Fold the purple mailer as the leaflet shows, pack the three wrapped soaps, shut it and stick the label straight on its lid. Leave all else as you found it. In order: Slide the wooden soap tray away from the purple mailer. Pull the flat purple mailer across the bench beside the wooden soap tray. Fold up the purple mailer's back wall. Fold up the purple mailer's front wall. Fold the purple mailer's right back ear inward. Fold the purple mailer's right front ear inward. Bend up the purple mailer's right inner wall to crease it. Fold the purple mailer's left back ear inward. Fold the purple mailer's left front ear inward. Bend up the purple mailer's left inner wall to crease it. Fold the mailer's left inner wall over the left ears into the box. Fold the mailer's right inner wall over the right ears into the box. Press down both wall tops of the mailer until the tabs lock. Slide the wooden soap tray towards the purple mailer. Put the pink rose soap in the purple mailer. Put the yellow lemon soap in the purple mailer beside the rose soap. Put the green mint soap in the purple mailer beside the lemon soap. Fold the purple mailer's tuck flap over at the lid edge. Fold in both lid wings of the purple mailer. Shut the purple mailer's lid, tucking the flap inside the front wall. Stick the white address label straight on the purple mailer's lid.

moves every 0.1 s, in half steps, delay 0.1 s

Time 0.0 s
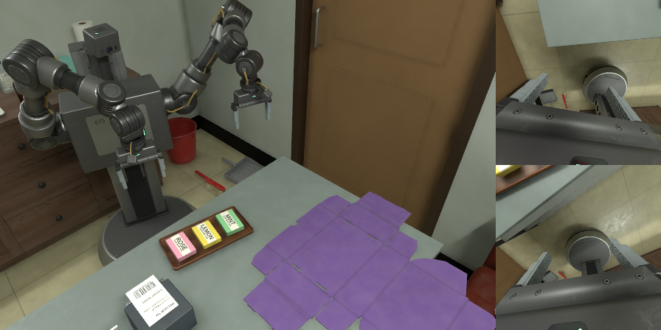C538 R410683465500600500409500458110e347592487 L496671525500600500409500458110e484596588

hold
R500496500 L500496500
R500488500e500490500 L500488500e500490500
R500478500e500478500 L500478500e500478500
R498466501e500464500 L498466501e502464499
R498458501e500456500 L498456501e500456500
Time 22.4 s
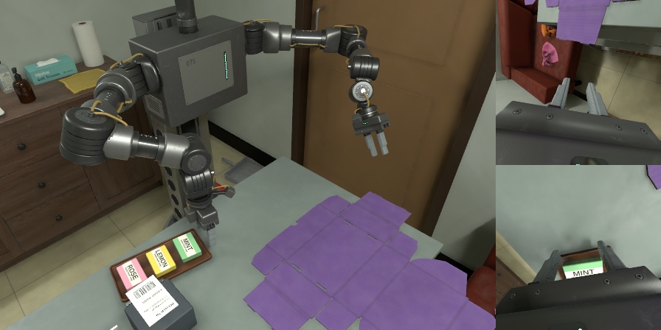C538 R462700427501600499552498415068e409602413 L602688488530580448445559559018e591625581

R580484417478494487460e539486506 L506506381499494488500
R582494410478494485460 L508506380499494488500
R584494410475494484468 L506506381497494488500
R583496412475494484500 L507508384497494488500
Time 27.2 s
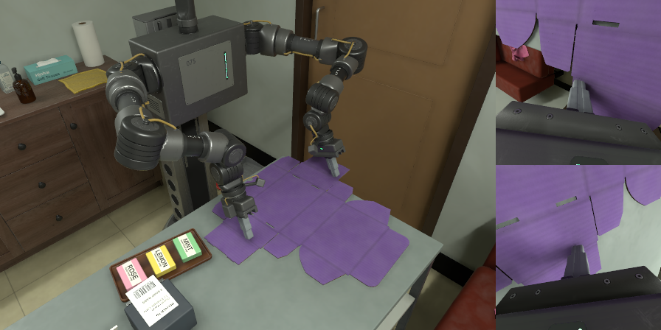C538 R488709431524591466560459432000e435614417 L565709498531591472440541568000e584622555

R443506569509500510500 L445504566511500510500e490444476
R451506556508500508500e521488509 L452502554508500508500e487454474
R460506544508500506500e521480511 L460502544508500506500e491476480
R473504530505502505500 L472502528e493492487
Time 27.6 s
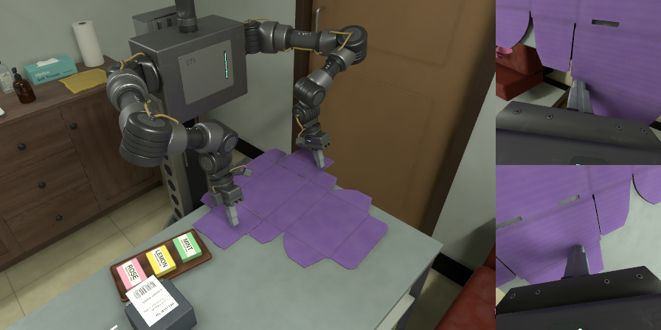C538 R478709443519594471562466429000e439611419 L555710511526594478438534571000e582613551

R482502517503502505500 L485500514503500503500e496494493
R497496497503500503500 L506494498e504494509
R507484478 L520482489e506484515
R509466479 L518466489
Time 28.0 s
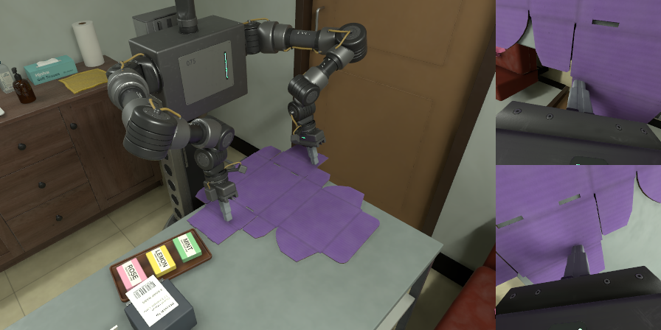C538 R475709445516595473563469428000e438609419 L553709513524595480437531571000e582611552

R504454491 L509452494
R500460500 L500460500
R500478500 L500478500
R502492499
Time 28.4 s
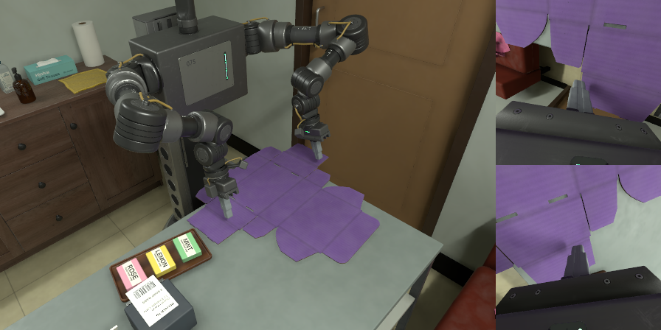C538 R475701443516595474563469428000e435603419 L555701512524595480437531571000e583605554

hold
L500500500
hold
hold
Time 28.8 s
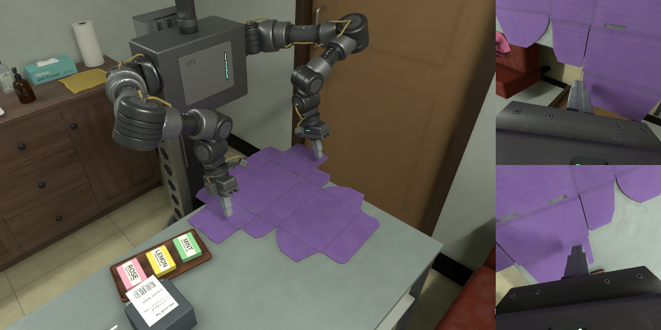C538 R476701443516595474563469428000e436603419 L555701512524595480437531571000e583605554

hold
R521508470502494501500 L517526479503492503500
R541516442503490503500 L530548463505484505500
R546530432503490503500e476526488 L527544468505486503500
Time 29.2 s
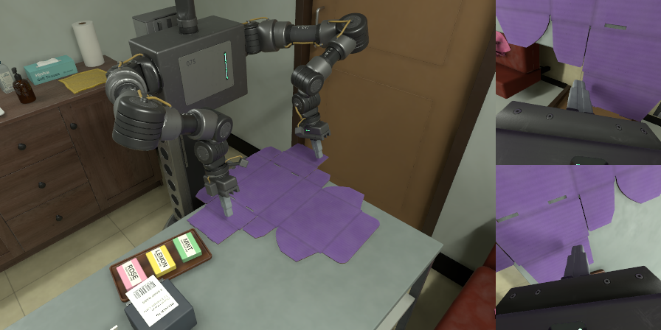C538 R478702440516595475565470430000e432605417 L557704510524595482434529569000e583609553

R538542447503490503500e490530492 L511520485502494501500
R521540470e499530496 L501514498
R506530492 L497518503
R499516511 L489516505
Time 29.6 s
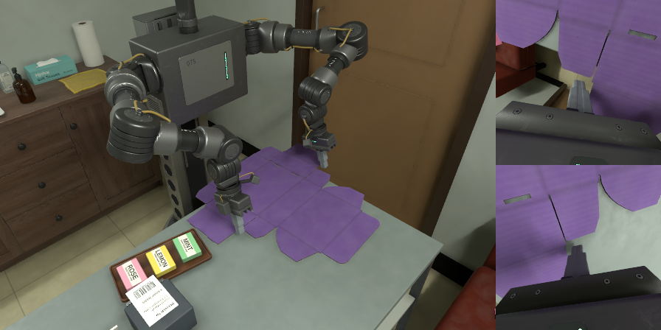C538 R485709430515596477569473433000e432610416 L559709507523596485431527567000e582612552

R495506520 L481508505
R488502532 L477502508500502500500
R479502539502504499500 L479500514500504500500
R473502540502506499500 L482500517500506500500
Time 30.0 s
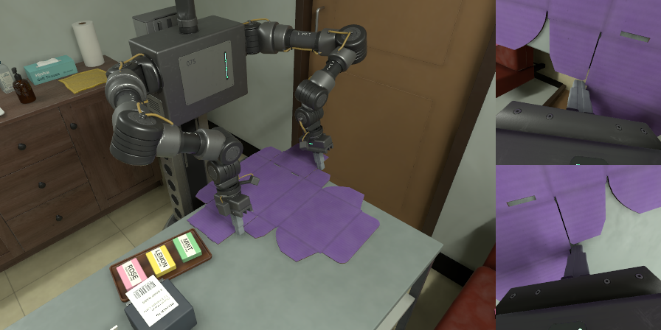C538 R483710434516596476568472433000e433611417 L556711508523596485432527568000e581613550

R473502538500506500500 L486500518500506500500
R473502538501506502500 L488500518500506500500
R473502538501506502500 L490500517500506500500
R475502531502506501500 L492500517500506500500
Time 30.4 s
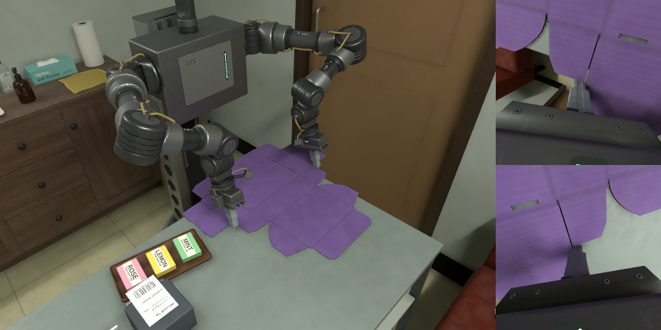C538 R478710441515596476565472430000e436611418 L553711511523596483434528570000e582614550

R481502523 L493500512500506500500
R489502515500504500500 L496500507
R494500508 L499498502
R498496494e496488499 L512492497
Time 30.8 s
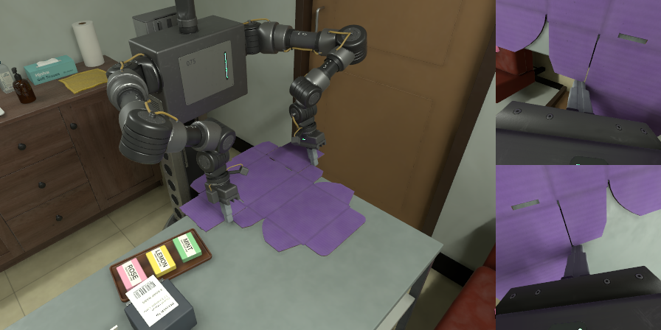C538 R475710446515596475563472428000e438612419 L552711513522596483437528572000e582614551

R503488481 L521484493
R505470480 L518466491
R506456490 L509454494e500456508
R503462497 L501460498
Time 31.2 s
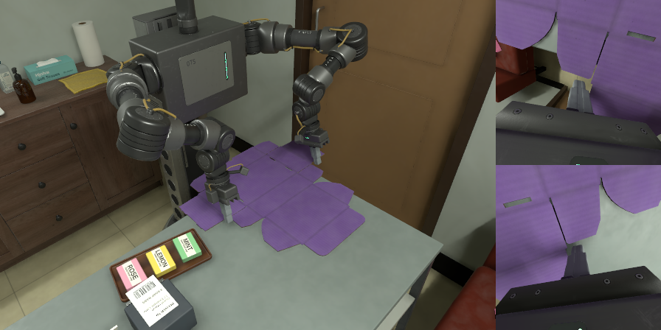C538 R476706443514596476563472428000e436606418 L555706512522596483437527572000e583609554

R500478500 L500478500
R500492500
hold
hold
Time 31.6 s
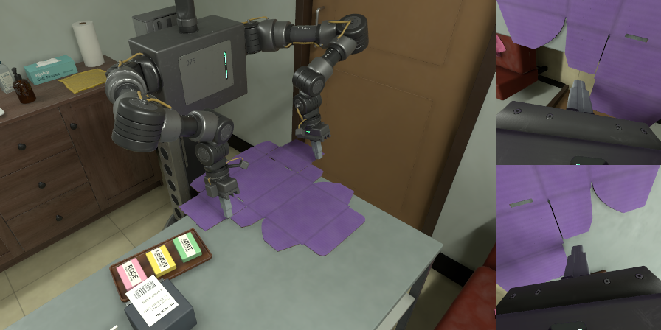C538 R476702443514596476563472428000e435604418 L555702512522596483437528572000e583606554

hold
hold
R500494500e498494501 L500494500e499492498
R500484500e498482501 L500484500e499482498
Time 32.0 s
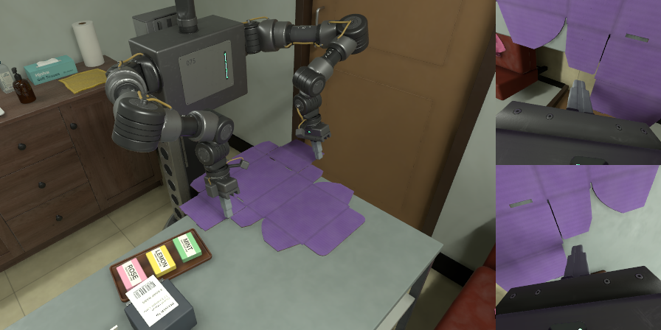C538 R476702443514596476563472428000e435604418 L555702512522596483437528572000e583606554

R500470500e498470501 L500470500e500470500
R498458501e498460501 L498458501e501462502
R500452500e498456501 L499452502e501456502
R500456500e498458501 L501456502e500458500
